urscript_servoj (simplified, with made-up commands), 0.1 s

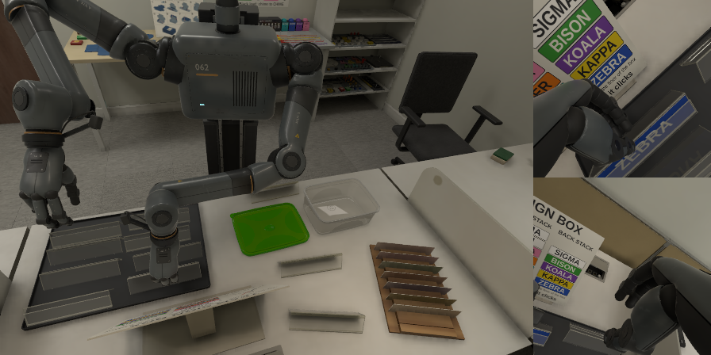R joints 17 128 -29 140 70 -31 64, 482 -326 327, 0 1 -100, 100 0 0, 40, tips 17 18 124, 26 74 124, 6 75 125, -13 40 66. L joints 48 0 -68 74 30 -84 82, 478 -175 72, -38 -9 -92, -92 -6 38, 8, tips 17 -35 124, 25 -60 124, 6 -58 124, -13 -57 120. Torso joints 700. Base. Camera 903 29 814, -73 10 -68, 7 100 7
right: servoj([0.3022, 2.2265, -0.5124, 2.4507, 1.2281, -0.5483, 1.1136])
right: rq_move(149)
right: set_thumb([0.017, 0.018, 0.124])
right: set_index([0.026, 0.074, 0.124])
right: set_middle([0.006, 0.075, 0.125])
right: set_ring([-0.013, 0.040, 0.066])
left: servoj([0.8377, -0.0028, -1.1812, 1.2897, 0.5208, -1.4582, 1.4324])
left: rq_move(235)
left: set_thumb([0.017, -0.035, 0.124])
left: set_index([0.025, -0.060, 0.124])
left: set_middle([0.006, -0.058, 0.124])
left: set_ring([-0.013, -0.057, 0.120])
set_torso([0.700])
set_base([0.000, 0.000, 0.0000])

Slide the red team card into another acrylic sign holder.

right: servoj([0.3036, 2.2275, -0.5097, 2.4536, 1.2282, -0.5517, 1.1163])
right: set_thumb([0.016, 0.018, 0.124])
right: set_middle([0.006, 0.074, 0.125])
left: servoj([0.7838, 0.1269, -1.1695, 1.4795, 0.4956, -1.5101, 1.4231])
left: rq_move(214)
left: set_thumb([0.017, -0.032, 0.124])
left: set_index([0.025, -0.063, 0.124])
left: set_middle([0.006, -0.063, 0.125])
left: set_ring([-0.014, -0.063, 0.121])
set_base([0.000, 0.000, 0.0003])
